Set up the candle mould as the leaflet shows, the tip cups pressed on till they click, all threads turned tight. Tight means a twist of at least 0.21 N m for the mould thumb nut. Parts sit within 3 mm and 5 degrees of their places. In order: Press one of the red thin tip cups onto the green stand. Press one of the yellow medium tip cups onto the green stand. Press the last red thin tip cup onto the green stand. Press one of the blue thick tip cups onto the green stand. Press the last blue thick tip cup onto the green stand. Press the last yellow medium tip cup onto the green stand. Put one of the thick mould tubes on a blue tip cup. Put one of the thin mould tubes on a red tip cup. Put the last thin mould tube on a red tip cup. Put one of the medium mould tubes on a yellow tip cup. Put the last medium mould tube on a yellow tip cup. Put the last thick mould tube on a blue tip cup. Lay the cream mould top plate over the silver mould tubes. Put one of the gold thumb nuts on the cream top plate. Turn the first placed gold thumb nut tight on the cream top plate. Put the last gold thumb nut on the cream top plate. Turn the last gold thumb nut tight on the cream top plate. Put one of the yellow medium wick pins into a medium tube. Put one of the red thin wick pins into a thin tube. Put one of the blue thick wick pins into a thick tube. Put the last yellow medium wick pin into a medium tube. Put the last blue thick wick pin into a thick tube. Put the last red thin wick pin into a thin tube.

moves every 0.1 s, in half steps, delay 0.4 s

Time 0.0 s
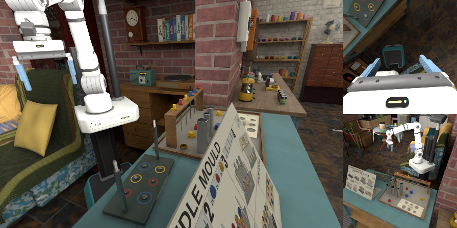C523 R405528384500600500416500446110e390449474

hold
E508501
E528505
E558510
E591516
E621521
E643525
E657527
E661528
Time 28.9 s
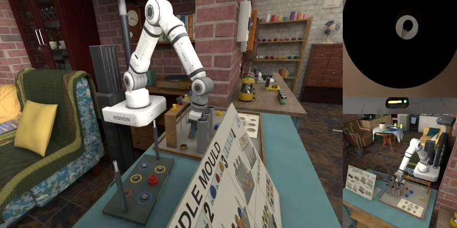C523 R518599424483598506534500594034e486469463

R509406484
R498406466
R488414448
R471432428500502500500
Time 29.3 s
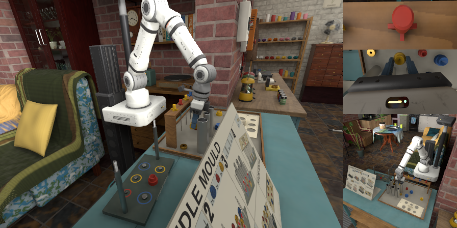C523 R521583423483598506533500594034e481463469

R459454417500504500500
R449474410
R445486409500504503500
R438492411
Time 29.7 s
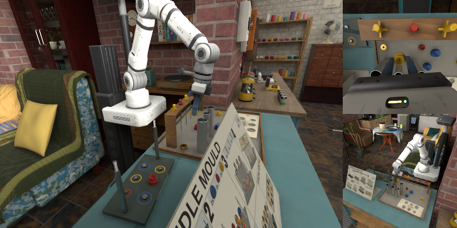C523 R518565413484598506534500594034e475460470

R434494412499502501500
R428492418499502499500
R424492423499504499500
R419492429
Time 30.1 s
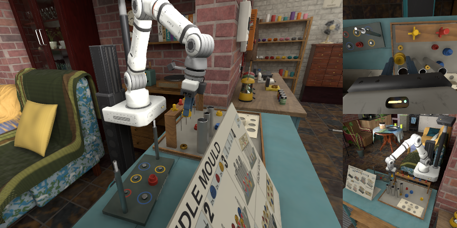C523 R507561394483598507537499593034e472464461

R415494433499504501500
R414498437
R412508442
R418530444500502500500
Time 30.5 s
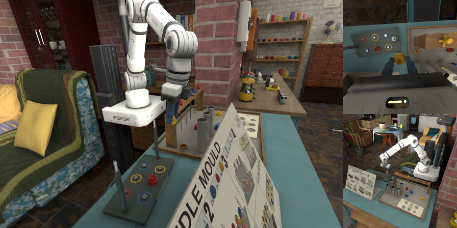C523 R491560378484598507538499592034e466467453

R428554451
R449578464499502501500
R468594479499502501500
R484604491
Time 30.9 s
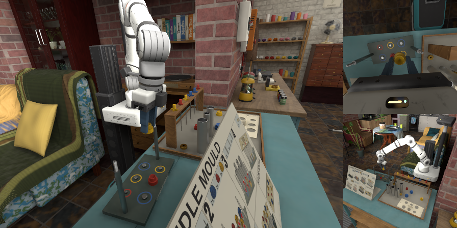C523 R473562365484598508540499592034e460471445

R496604496
R500588500
R501564501
R500534500
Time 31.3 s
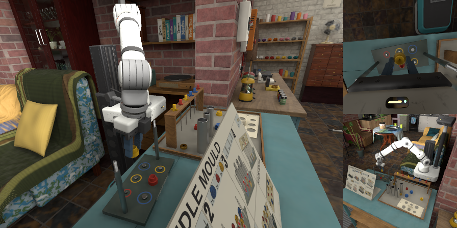C523 R465580360484598508541500591034e458479436

hold
R500500500
hold
hold
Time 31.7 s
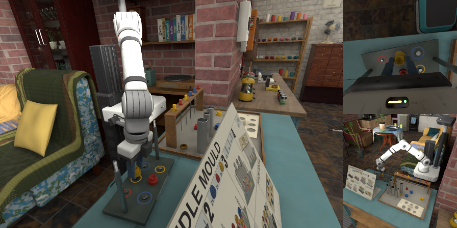C523 R465595360484598508541500591034e459485431

R500508500
R499516501
R499522501
R500522500
R501522501
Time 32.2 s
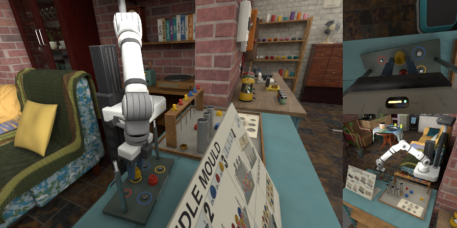C523 R466595359484598507541500591034e459485431

R500526500
R499528501
hold
hold
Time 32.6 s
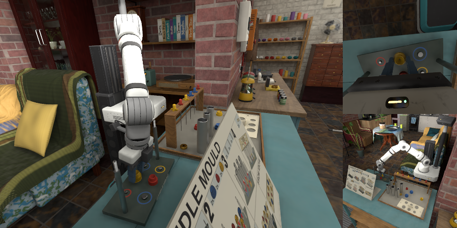C523 R466598360484598507541500591034e459486430

R500512503
R500502503503500500511
R500500503
hold
hold
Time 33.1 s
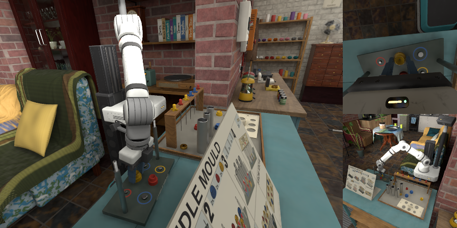C523 R466598359483598507541501591034e459487429

R499494499
R500472500
R500446500
R500418500
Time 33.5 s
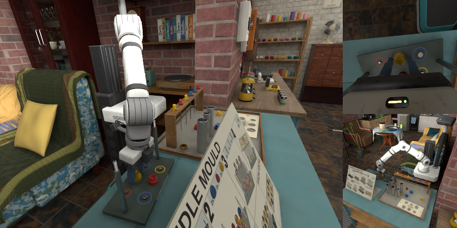C523 R466598360483598508542500591045e459487430

R500398500
R501388501
R506388505
R518394516500500500500
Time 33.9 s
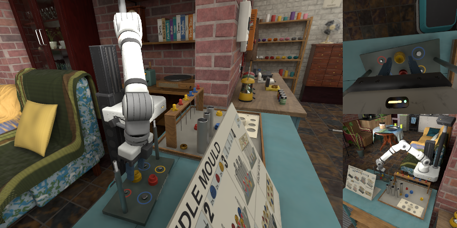C523 R466591360483598508542500591045e458482433

R532404527500498500494
R553428546
R569456561
R581484569
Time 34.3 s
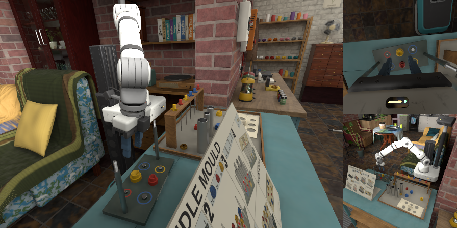C523 R466568360484598508541500591045e457474441

R585502573500498500500
R584514574
R580516576501498499500
R577516579
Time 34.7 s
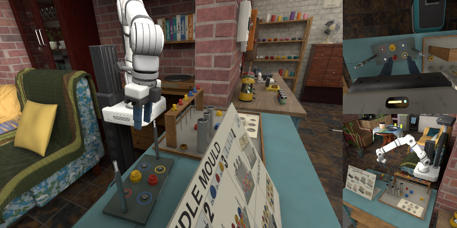C523 R478555371483598507541500591039e462467452

R574516582
R572514585500498500500
R568516589
R564516591501498499500
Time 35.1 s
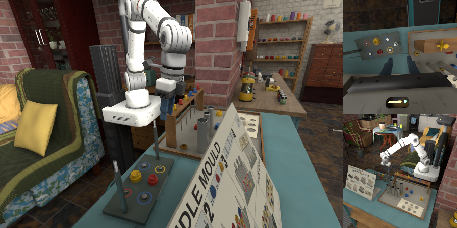C523 R495557386483598507539500592039e467463460

R559516592
R557514595500498497500
R554516598
R551520598
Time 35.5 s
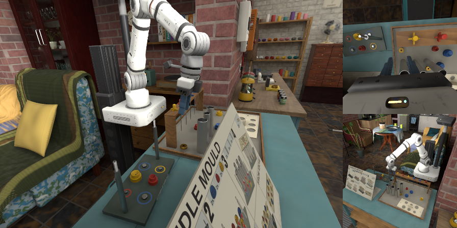C523 R510561404483598507538500592039e472460469

R547528594
R538550583501498499500
R526570567
R510574542
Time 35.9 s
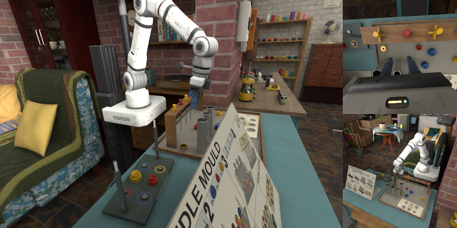C523 R522564425484599506537500593039e475458478

R501562520
R498536509
R499512501500500500500
hold
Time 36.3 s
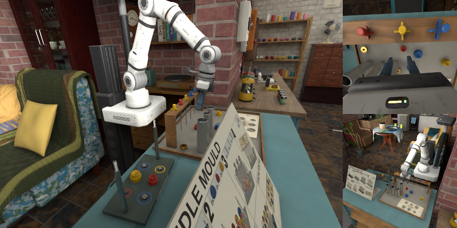C523 R529576441484599506536500593039e480459480

hold
R496518502501500501500
R493536502
R490552502
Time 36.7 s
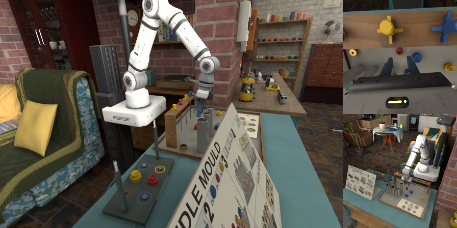C523 R529582442484599506536500593039e482460479

R490556502
R490554505
R493546505
R494534503
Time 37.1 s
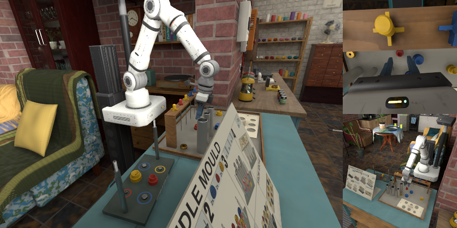C523 R528588442484598507536500593039e485463476

R496524502
R497512500500500500500
hold
hold
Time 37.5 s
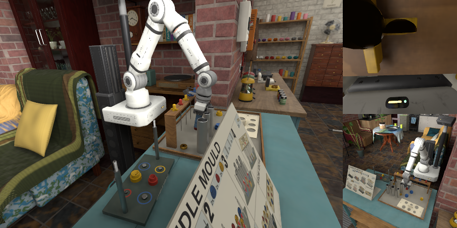C523 R526598443483598507536500593039e490466473

R500500500500500500461
hold
hold
hold
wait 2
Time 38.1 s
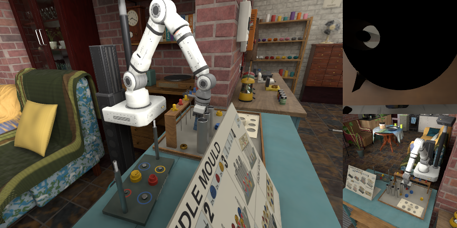C523 R525600443483598507536500593039e491467472

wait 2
R504476498
R507452498
R508432497
R510426495
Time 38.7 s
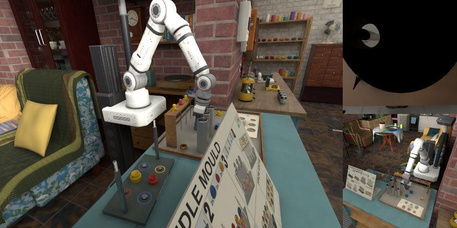C523 R526600443483598507536500593029e491467472

R511414488501498501500
R506406481501496501500
R496406463500490500500
R485416443499484501500
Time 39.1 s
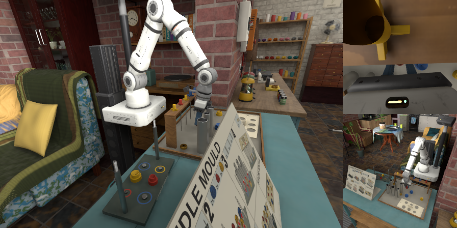C523 R527590443484598507536500593029e485462476

R471438422499476501500
R461460410500472500500
R452482402500470500500
R449494399499470501500
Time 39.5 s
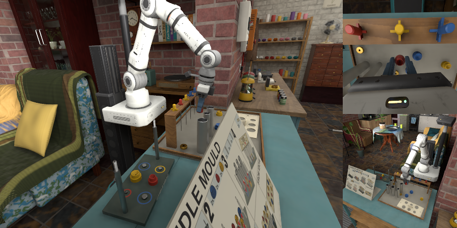C523 R527571437483598506531499595029e477458480

R447500400499468501500
R446500402499468501500
R442502404499468501500
R440502405499470499500
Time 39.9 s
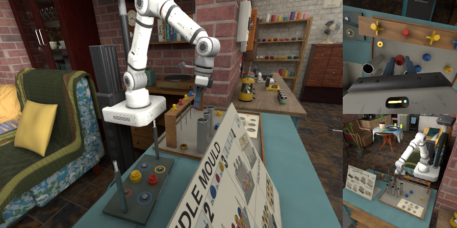C523 R519563418482598503512499599029e474459473

R436502407499470499500
R434500410497468500500
R431500413499468501500
R428500415499468501500
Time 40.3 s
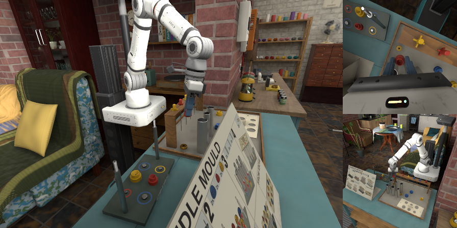C523 R508563397481598499489499599029e471462464

R424500417500470500500
R423500419500470500500
R423500421499468501500
R421504423497468500500
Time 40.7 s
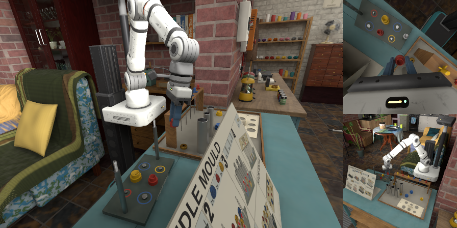C523 R494564378483598494467500594029e466465456

R423516424497470500500
R426532427500472500500
R439556439500476500500
R451578453499482501500
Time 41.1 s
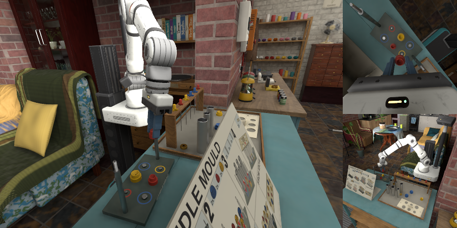C523 R478564361484598491446499584029e460469448

R469596472499488501500
R487602485
R496590496
R500568500
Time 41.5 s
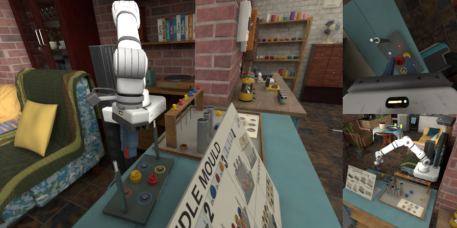C523 R463573347487598488431500573029e455477437

R499536501
R500512500
hold
hold
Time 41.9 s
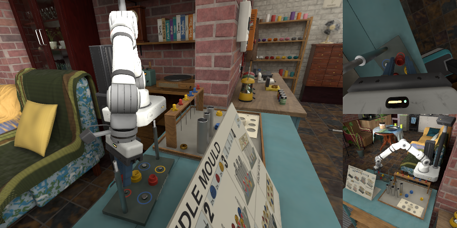C523 R460592345487598488429499570029e455485430

hold
R500508503
R500516503
R500522503
R499520501
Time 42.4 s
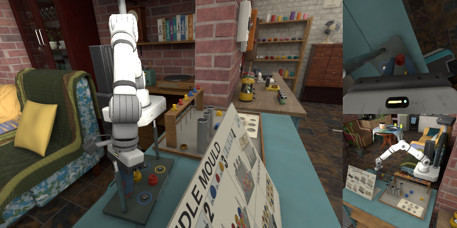C523 R460595345487598487429500570029e455486429

R499528501
R501530499
hold
hold
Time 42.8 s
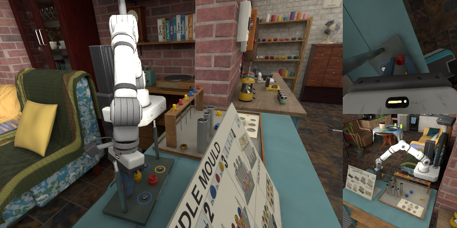C523 R460598345487598487429500570029e456487428

R500512500
R501502501501500499510
R501500501
hold
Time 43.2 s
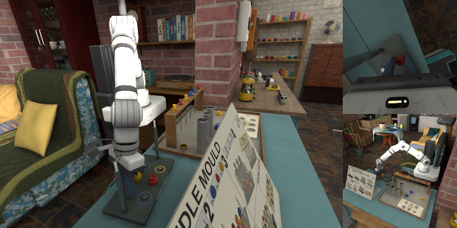C523 R460599345487598487429500570029e456488428

hold
R500494500
R499472499
R500442500
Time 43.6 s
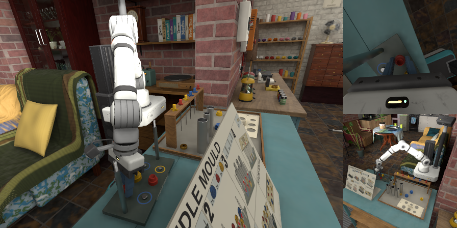C523 R460599345487598487429500570039e455487428

R500412500
R501394501
R507386507
R519388518500500500512
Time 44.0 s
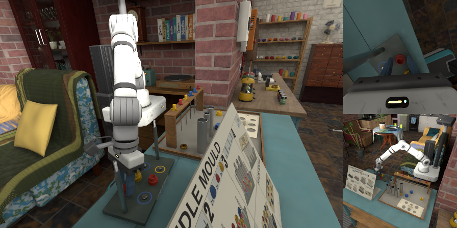C523 R460593345487598487429500570039e455485430

R541404532501502499500
R563424547503502497500
R579454559504504498500
R587476568504504498500
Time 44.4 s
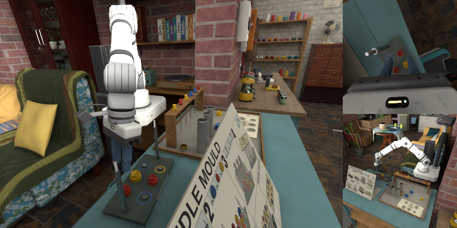C523 R462570347487598487429500570039e455475439

R592494571504504496500
R594500572504504496500
R593504574504504496500
R591502575504504496500
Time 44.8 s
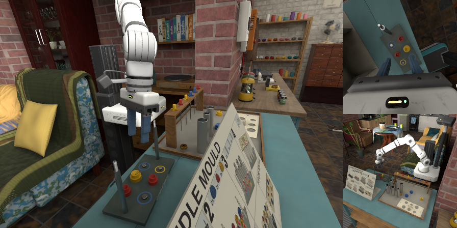C523 R477559358488599489430500572051e460468449

R588504578504504496500
R587502580504504496500
R584504583504504496500
R582502583504504496500
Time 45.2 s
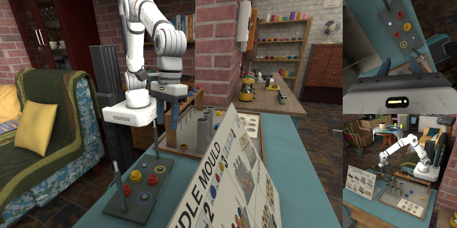C523 R497559374491599491433500574051e466464457

R579504586504504496500
R578502587504506496500
R575502593504506496500
R572502593504504496500
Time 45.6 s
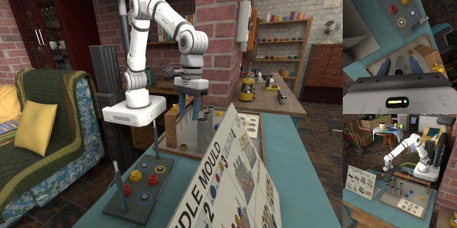C523 R514560391493600494435500576051e471462465

R569504593504504496500
R569504593504504496500
R568510595504504496500
R567520593504504496500
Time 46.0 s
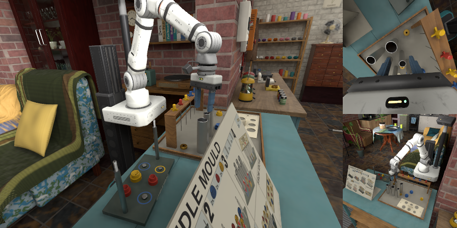C523 R530561410496600496438500578051e475460472

R560542585504504496500
R551564571
R536590549503502497500
R524602530
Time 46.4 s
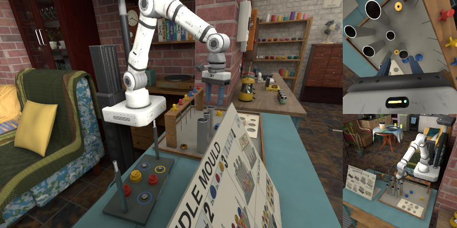C523 R544563430498600498440500580051e480459479

R510592512
R504570504
R499538501
R497514500
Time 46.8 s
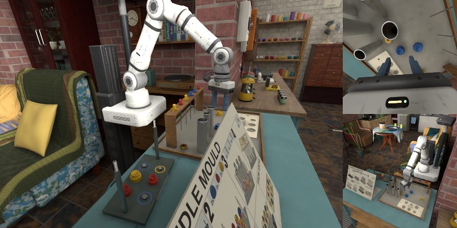C523 R553580441500600500441500581051e490464479

hold
hold
R501516499
R503532500
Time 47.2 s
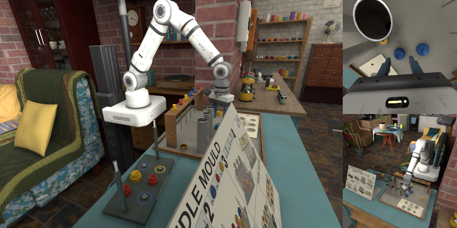C523 R553590442500600500441500581051e494467477

R503542500
R501540499
R499532499
R500522500
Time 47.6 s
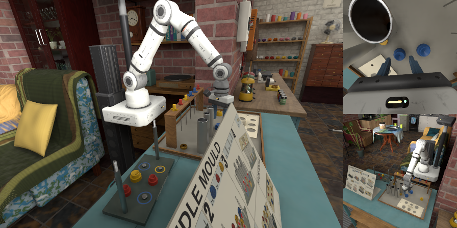C523 R553593442500600500441500581051e496469476

R500512500
hold
hold
R500498500499500499460
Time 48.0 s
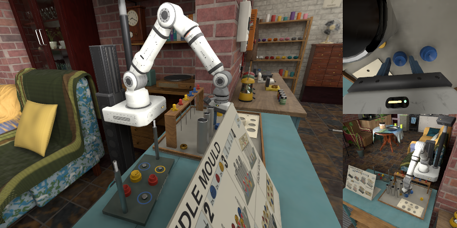C523 R553600441500600500441500581051e499472473

R500498500500500500460
R500500500500500500460
R500500500500500500490
R500500500500500500490
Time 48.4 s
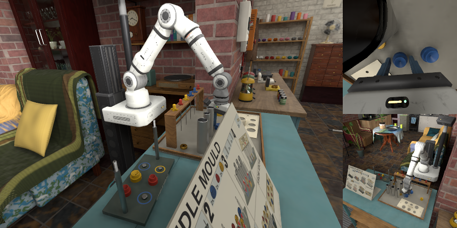C523 R553601441500600500441500581047e499472473

R500500500500500500490
hold
hold
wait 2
R499474501
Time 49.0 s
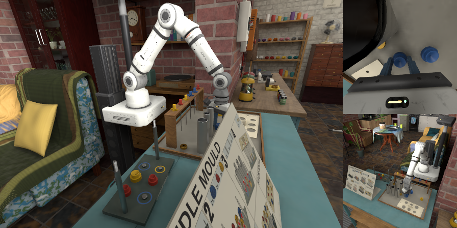C523 R553600441500600500441500581040e499472473

R499442501
R499410501
R499394499
R496386496
R488386492
R472394480500502500500
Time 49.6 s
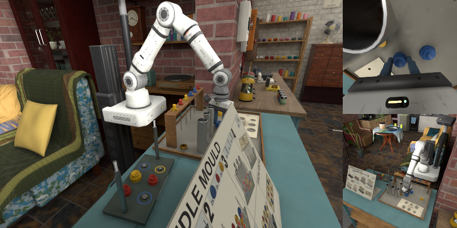C523 R553593441501600500441500581040e494468476

R456406465501504501500
R437424450501504501500
R425444440500504500500
R415466433499506501500
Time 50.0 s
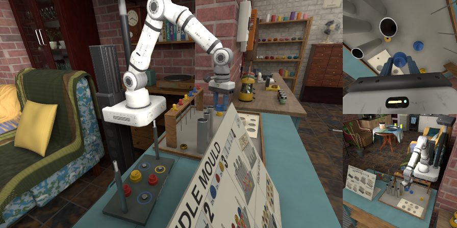C523 R552569440501600500441501581040e483459482

R410480429499506501500
R410486426499506501500
R409486428
R409486428499504501500
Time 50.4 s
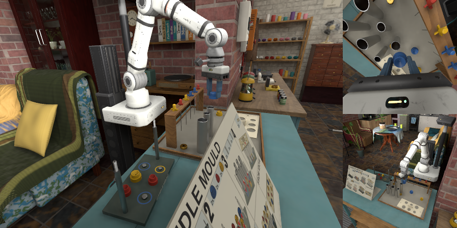C523 R538555429501600500444500583040e471455482

R410486429500506500500
R412486428500506500500
R409486428499506501500
R409486428500506503500
